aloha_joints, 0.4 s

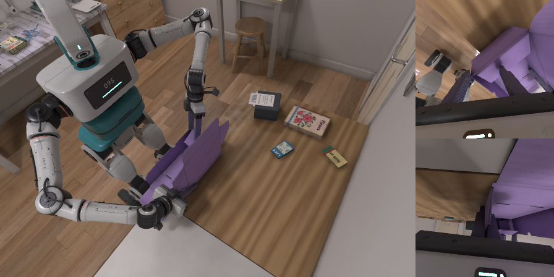R joints 68 39 -83 70 -47 57 -78, 545 -74 799, 1 82 -57, -100 5 6, 3. L joints 106 47 -110 113 -75 61 -64, 421 116 860, 3 -32 -95, 82 -54 20, 74. Torso joints 281. Base. Camera 923 -352 1728, -40 44 -81, 82 56 -10
[1.853, 0.818, -1.920, 1.977, -1.309, 1.066, -1.113, 0.58, 1.186, 0.683, -1.444, 1.223, -0.828, 0.997, -1.356, 0.02, 0.281, 0.000, 0.000, 0.000]

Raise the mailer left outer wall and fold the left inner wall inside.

[1.860, 0.713, -1.925, 1.951, -1.338, 1.173, -1.270, 0.44, 1.178, 0.675, -1.448, 1.222, -0.834, 0.995, -1.370, 0.00, 0.280, 0.000, 0.000, 0.000]
